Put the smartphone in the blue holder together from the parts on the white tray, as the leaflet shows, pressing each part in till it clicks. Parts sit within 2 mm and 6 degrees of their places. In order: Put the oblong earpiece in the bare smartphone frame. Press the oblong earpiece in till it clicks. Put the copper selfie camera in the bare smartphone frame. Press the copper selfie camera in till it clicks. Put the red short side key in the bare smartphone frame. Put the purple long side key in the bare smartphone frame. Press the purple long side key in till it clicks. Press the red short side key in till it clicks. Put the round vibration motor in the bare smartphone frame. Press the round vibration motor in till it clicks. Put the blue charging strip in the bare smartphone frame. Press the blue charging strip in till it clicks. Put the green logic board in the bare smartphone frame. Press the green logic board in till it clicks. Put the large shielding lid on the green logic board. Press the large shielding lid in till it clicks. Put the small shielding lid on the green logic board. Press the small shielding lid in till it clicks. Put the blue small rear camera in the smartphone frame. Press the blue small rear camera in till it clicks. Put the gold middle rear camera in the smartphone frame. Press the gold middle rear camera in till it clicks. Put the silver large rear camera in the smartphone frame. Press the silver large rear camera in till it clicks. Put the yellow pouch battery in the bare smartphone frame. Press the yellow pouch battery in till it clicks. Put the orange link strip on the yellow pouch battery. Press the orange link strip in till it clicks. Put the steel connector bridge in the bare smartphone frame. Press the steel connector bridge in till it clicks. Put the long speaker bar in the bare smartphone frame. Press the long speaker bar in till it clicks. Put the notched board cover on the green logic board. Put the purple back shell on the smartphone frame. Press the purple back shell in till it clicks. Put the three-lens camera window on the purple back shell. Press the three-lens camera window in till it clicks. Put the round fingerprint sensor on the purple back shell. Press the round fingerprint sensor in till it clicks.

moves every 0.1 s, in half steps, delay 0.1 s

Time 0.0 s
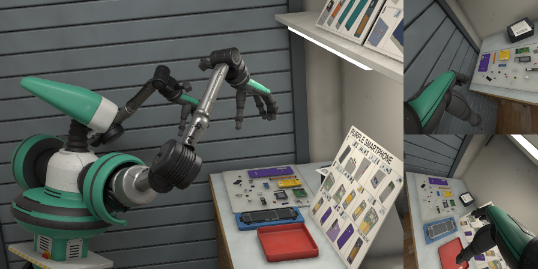C516 R528618686500600500571501570096t515488623i521606624m504606625r487607622l472604602e476620611 L482643772499600500429499430096t515512623i521394624m504394625r487393622l472396602e406641795

hold
R498494499 L498492499
R497480497e495480497 L497478497e495482495
R495462497501500498500e492460492 L497460497501500498500e493466488
R493444494e486440490 L497444495e493456481
R495440497e485432494 L495440497e498458477
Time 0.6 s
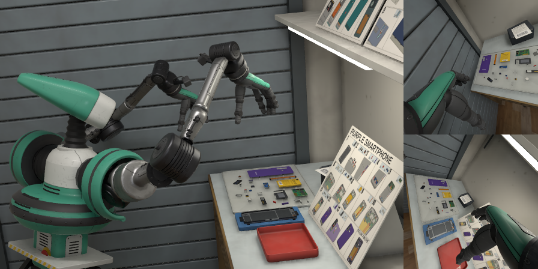C516 R528612686500600500571500570096t515488623i521606624m504606625r487607622l472604602e475616611 L482637772500600500429500430096t515512623i521394624m504394625r487393622l472396602e406637794

R498444499e486434496 L498446499e497462479
R501452502e489440495 L501452502e497464481
R503460503e491446494 L501460502e496466482
R502456501e491442495 L502456501e497466481
R502454501e491442495 L500456500e499466481
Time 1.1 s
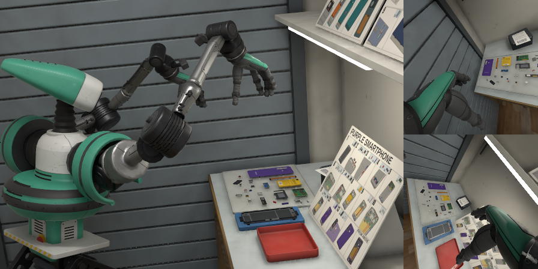C516 R527599685500600500571500570096t515488623i521606624m504606625r487607622l472604602e472599610 L482624771500600500429500430096t515512623i521394624m504394625r487393622l472396602e405627788

R500458500e491444495 L500460500e499468481
R501464502e493448496 L501466502e496472482
R503474505e495454495 L503476505e495474486
R503488505499500502500e501474498 L503490503e498488491
R501500502e502492501 L501500502499500502500
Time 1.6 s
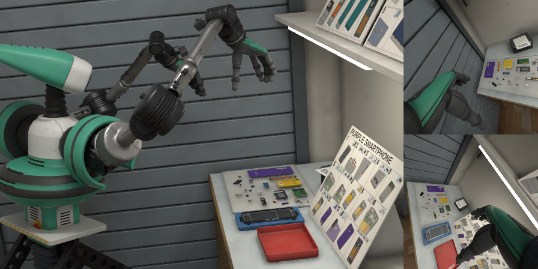C516 R528590686500600499571500570096t515488623i521606624m504606625r487607622l472604602e470585609 L482615772499600500429500430096t515512623i521394624m504394625r487393622l472396602e404619784

hold
R502496501 L502496501500500500500
hold
hold
B500500496
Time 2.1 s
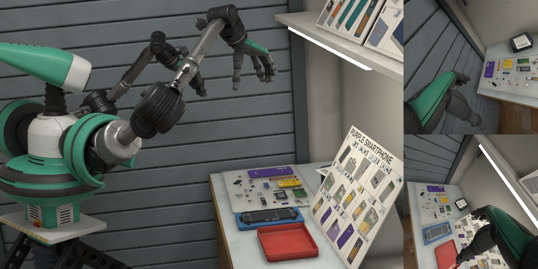C516 R528590686499600499571501570096t515488623i521606624m504606625r487607622l472604602e470584609 L483616772499600500429499430096t515512623i521394624m504394625r487393622l472396602e405619783

L498498499 B502499489
B503497479
B505495469
B506494459
B507494450
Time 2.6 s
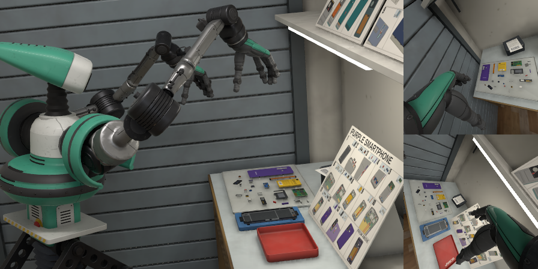C516 R529590676499600499576501565096t515488623i521606624m504606625r487607622l472604602e468584604 L490616765499600500424499435096t515512623i521394624m504394625r487393622l472396602e411619782

B508493441
B509491434
B510490428
B510490423
B511489418
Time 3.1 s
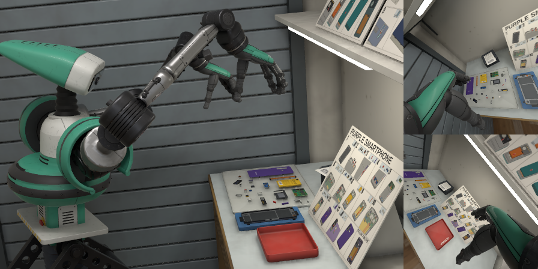C516 R529590643499600500588501547096t515488623i521606624m504606625r487607622l472604602e454584587 L511615739499600500411499453096t515512623i521394624m504394625r487393622l472396602e436619773

B512488415
B512488413
B512488412
B511488413
B511489416
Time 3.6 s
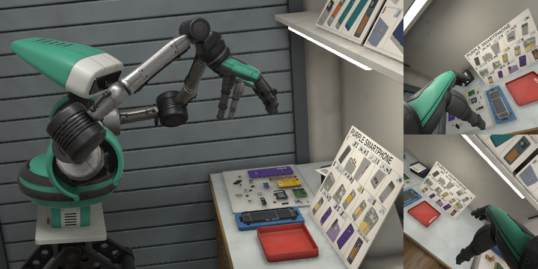C516 R518590600499600500598501518096t515488623i521606624m504606625r487607622l472604602e429584570 L528616696499600501402499482096t515512623i521394624m504394625r487393622l472396602e467619752

B511489419
B511490423
B510491429
B509492436
B508492443
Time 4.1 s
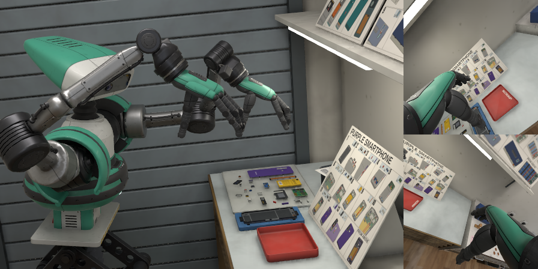C516 R497590566499600500600501491096t515488623i521606624m504606625r487607622l472604602e402584560 L533616656499600501400499509096t515512623i521394624m504394625r487393622l472396602e490619725

B507493451
B506495460
B504496470
B502497480
hold
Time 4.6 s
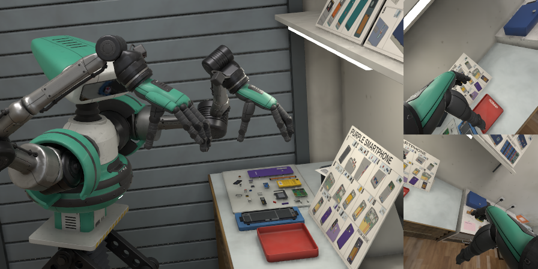C516 R481590550499600500597501476096t515488623i521606624m504606625r487607622l472604602e386584558 L531616634499600501403499524096t515512623i521394624m504394625r487393622l472396602e499619707

hold
hold
hold
hold
hold
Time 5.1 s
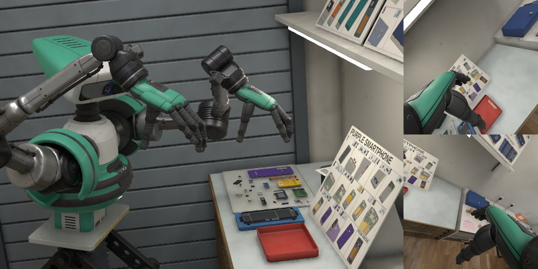C516 R480590549499600500597501475096t515488623i521606624m504606625r487607622l472604602e384584558 L530615633499600501403499525096t515512623i521394624m504394625r487393622l472396602e499619705

hold
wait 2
E511501
E532502
E563504
E596506
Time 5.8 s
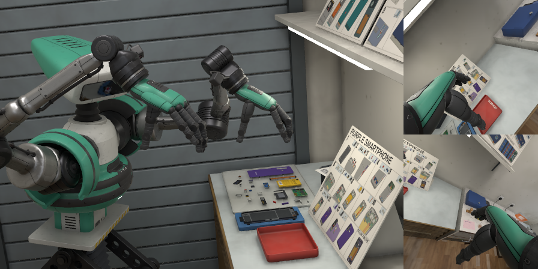C516 R480590549499600500597501476096t515488623i521606624m504606625r487607622l472604602e384584558 L530615633499600501403499525096t515512623i521394624m504394625r487393622l472396602e499619705

E625508
E648509
E662510
E667511
E662511
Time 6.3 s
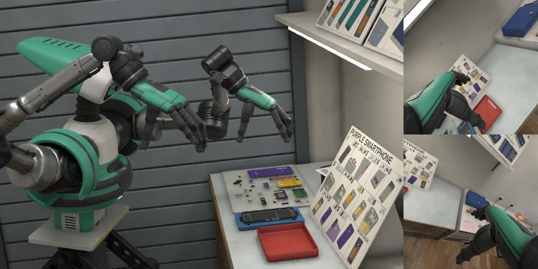C516 R480590549499600500597501475096t515488623i521606624m504606625r487607622l472604602e384584558 L530615633499600501403499525096t515512623i521394624m504394625r487393622l472396602e499619705

E648510
E625508
E595506
E560504
hold
